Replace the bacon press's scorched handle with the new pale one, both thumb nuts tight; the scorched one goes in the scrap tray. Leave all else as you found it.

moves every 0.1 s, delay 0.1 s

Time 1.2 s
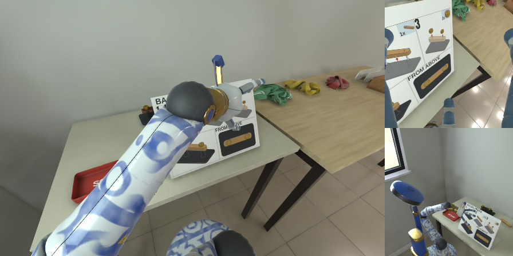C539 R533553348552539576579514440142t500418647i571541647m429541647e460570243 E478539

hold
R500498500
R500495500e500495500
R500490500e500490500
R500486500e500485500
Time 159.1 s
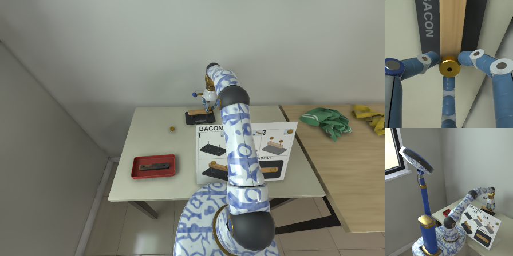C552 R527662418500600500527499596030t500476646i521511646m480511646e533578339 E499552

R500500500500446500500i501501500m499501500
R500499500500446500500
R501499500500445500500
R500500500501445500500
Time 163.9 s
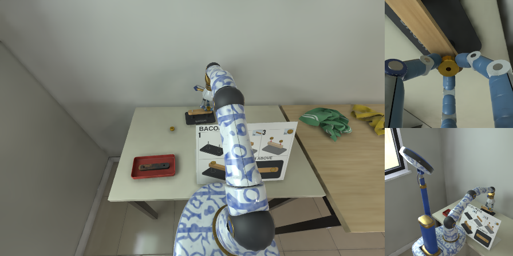C552 R527662418500600500589500545022t500480645i516509645m484510645e528579339 E499552

R500500499500513500500
Rm511491494
hold
Rt500505498i492497496m507494496
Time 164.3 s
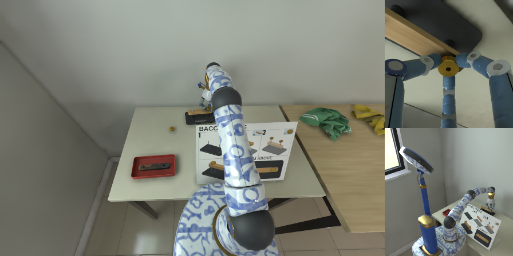C552 R527662418500600500598500518022t500480645i516509645m484510645e527579339 E499552

R500500499500499500500t500502499i497499499m502498499
R500500499500497500500t500499500i501500500m500501500
R500500499500488500500t500499500i501500500m499501500
R500500499500476500500t500498500i501501500m498501500
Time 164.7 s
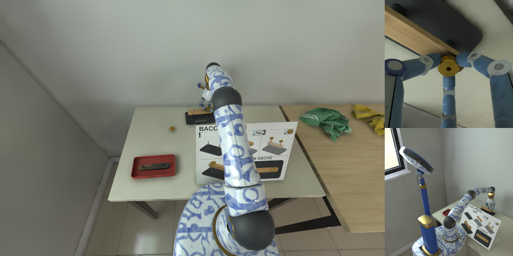C552 R527662418500600500597500525025t500479645i518510646m483510646e527579339 E499552

R500500499500463500500
R501500500500452500500
R500499500500447501500t500501500
R500499500501445501500t500501500i499498499
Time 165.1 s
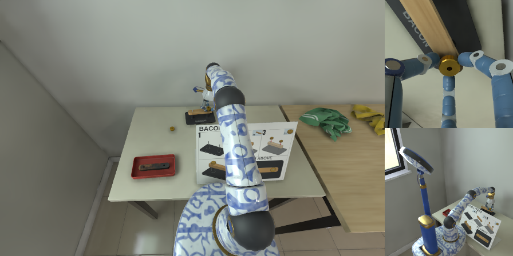C552 R527662418500600500570500572028t500478645i519512646m481511646e529579340 E499552

R501499500501446500500e513498500
R500499500501446500500
R500499500500446500500
R500500499500445500500i499498499
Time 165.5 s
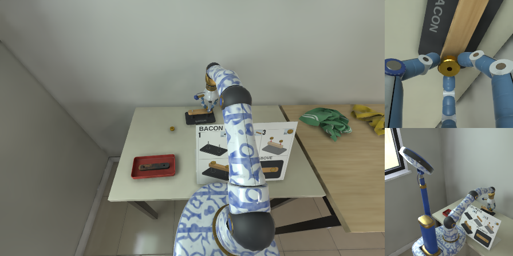C552 R527662418500600500497500600028t500479645i519511646m481511646e534578340 E499552

R501500500501446500500
R501499500501446500500
R500499500500446499500
R500500500500446499500
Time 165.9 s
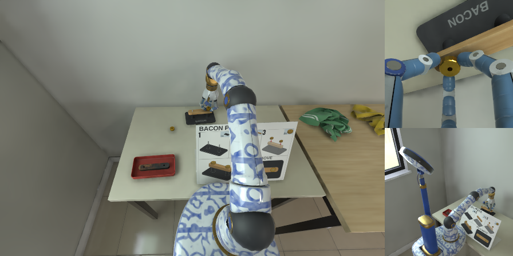C552 R527662418500600500427500568027t500479645i519510645m481511646e537579340 E499552

R500500500500446500500i499499500
R501500499501446500500
R500500500501446500500
R500499500500446500500m501500500
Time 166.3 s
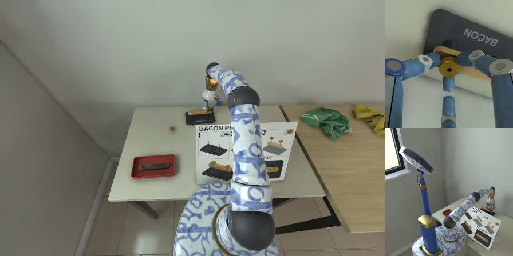C552 R527662418500600500401500486027t500479645i518510646m480511646e541580340 E499552

R500499500500445500500i500501500
R500499500501446500500
R500500499501446500500
R500500499501446500500
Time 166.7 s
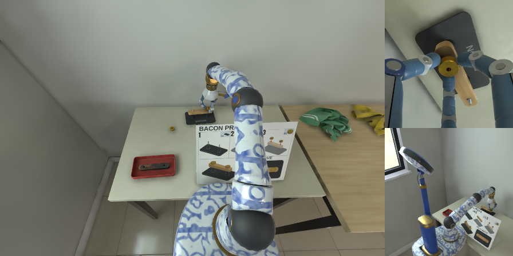C552 R527662418500600500441500419027t500479645i518511646m481511646e544581341 E499552

R500500500500446500500
R500500500500450500500m501500499
R500500500501468500500
R500500499501488500500
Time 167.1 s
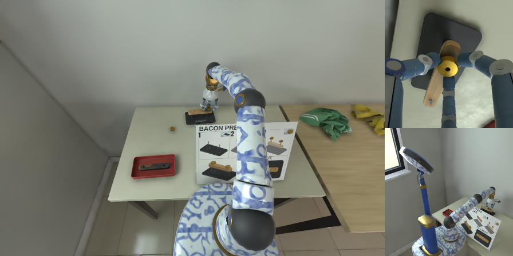C552 R527662418500600500503500400028t500478645i518511646m481511645e547582341 E499552

R500499500
R500499500500500500500
Rt500501499
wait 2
R499500500t500497501i498499501m501499501
R499500500500501500500
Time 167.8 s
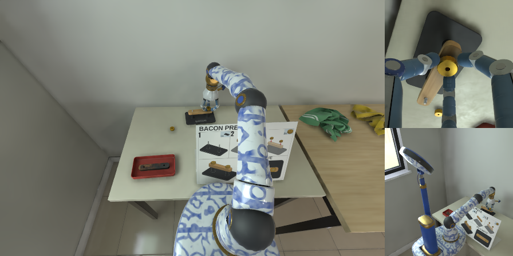C552 R527662418500600500505500400028t500478645i518511646m481511645e547582341 E499552

R499500500500503500500m502498501
R500500500500505500500t500501500i499499499m501499500
R500499500500511500500t500506498i493496496m506496497
R500500500500521500500t500510496i488493493m511493493
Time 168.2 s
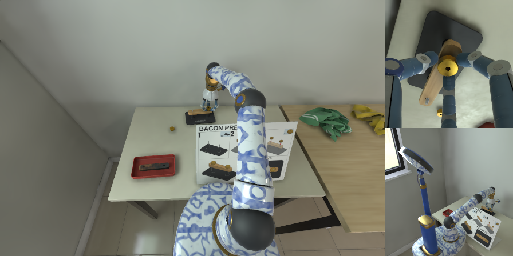C552 R527662418500600500499500400027t500476646i517510646m482511646e546582341 E499552

R499500500500535500500t500510496i486492493m513492493
R500499501499547500500t500508497
R500499501499553501500
R500499501500555500500i487494493m510491494
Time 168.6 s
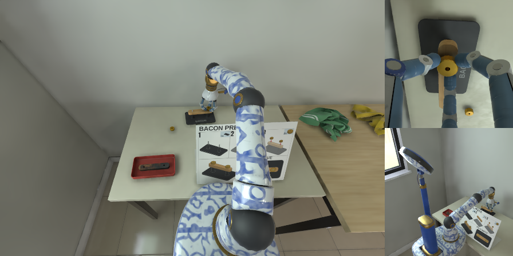C552 R527662418500600500456500410023t500479645i516508645m485511645e545581341 E499552

R501499500500555500500i486494493m510490494
R501499500499555500500
R501499500499555500500
R501500501499554500500
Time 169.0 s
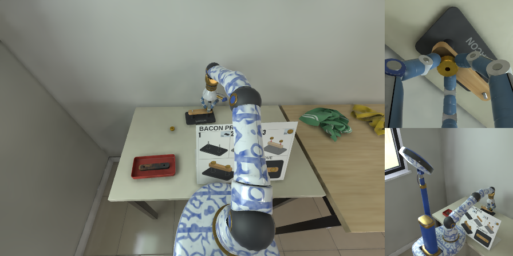C552 R527662418500600500402500479022t500479645i516509645m484511645e540580340 E499552

R501499500500554500500
R501499500500554500500
R502500500499554500500
R502500500499555500500
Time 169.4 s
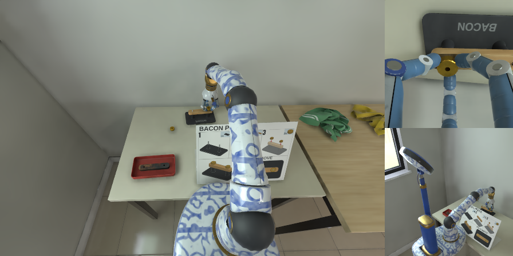C552 R527662418500600500411500546022t500479645i516509645m484511645e538579340 E499552

R502500499500554500500
R502500499500555500500
R501500499499555500500
R501500499499555500500
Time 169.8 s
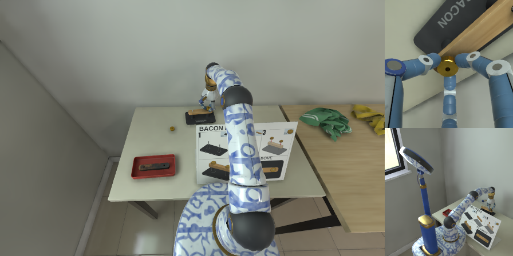C552 R527662418500600500471500596022t500479645i516509645m484511645e534579340 E499552

R501500499500554500500
R501500498500554500500
R501500498499555501500
R500500499499554501500i487494493m510490494
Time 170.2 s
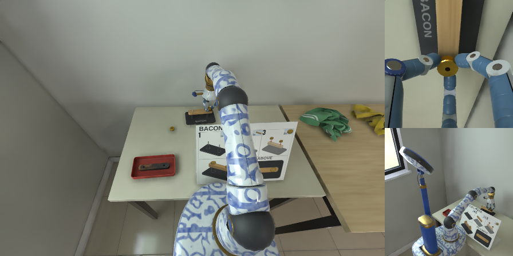C552 R527662418500600500548500588022t500479645i516509645m484511645e531579340 E499552

R500500499500554500500
R499501499500551500500
R499500499500532500500
R499500499499512500500
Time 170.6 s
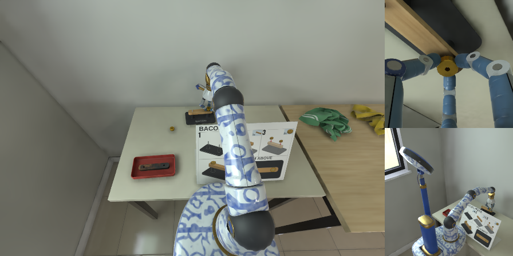C552 R527662418500600500596500529022t500479645i515509645m484511645e528579339 E499552

R499500499500502500500
R499500499500500500500
hold
hold
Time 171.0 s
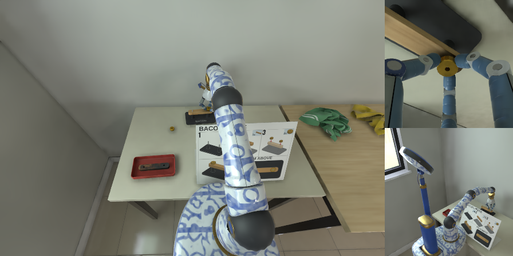C552 R528662418500600500598500518022t500479645i515509645m484510645e527579339 E499552

Rt500506498i490496496m507492496
R499500499500496500500t500502499i497499499m503497499
R499500499500487500500t500499500i501500500m499500500
R499501499500476500500t500499500i501500500m499501500
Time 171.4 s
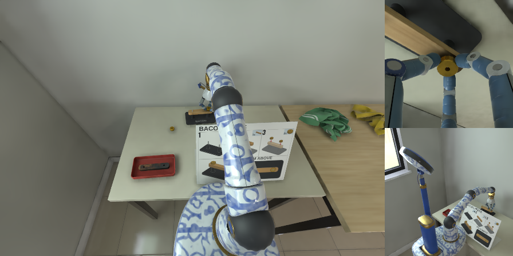C552 R528662418500600500598500521024t500479645i516509646m483511646e527579339 E499552

R500501499500463500500t500499500
R500500499500451500500t500499500i500499499
R500499499500446500500t500501500
R500499499501446500500t500501500
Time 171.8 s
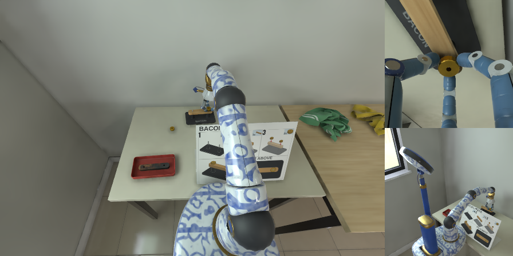C552 R527662418500600500570500572027t500477645i518511646m482512646e529579339 E499552

R501499499501446500500
R501499499500445500500i499498499
R500500500500446500500i498498499
R500500500500446500500i498497499
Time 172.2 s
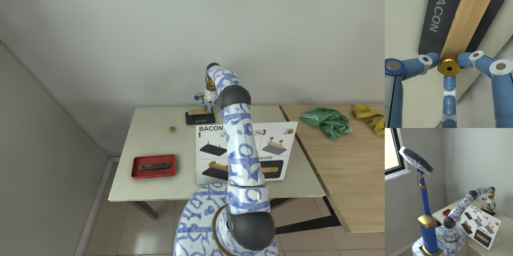C552 R527662418500600500497500600027t500479645i518511645m482512646e533578339 E499552

R500499499500446500500e512501501
R501499499500446500500i498497499
R501500500501445500500
R500500500501446500500
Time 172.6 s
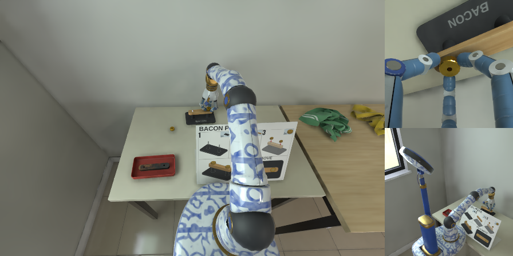C552 R527662418500600500421500561027t500478645i518510645m482512646e538579340 E499552

R500499500501446500500i497498499
R501499500500446500500
R501500500500446500500
R500500500501446500500
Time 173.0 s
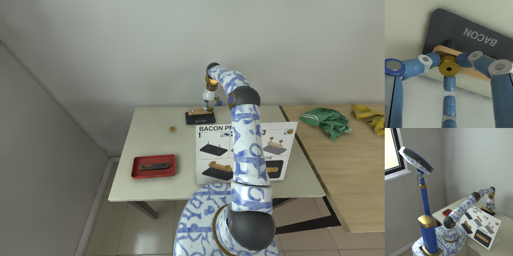C552 R527662418500600499401500486026t500478645i517511645m481512646e542580340 E499552

R500500500501445500500i498497499
R500499500501445500500m501500499
R500500500501446500500
R501500500501446500500
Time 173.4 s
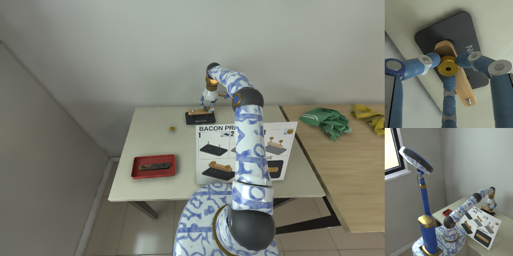C552 R527662418500600500433500426026t500478645i517510645m482512646e544581340 E499552

R500500500501445500500
R500500500501450500500
R500499500501468500500
R500499500500487500500i499497499m501499500
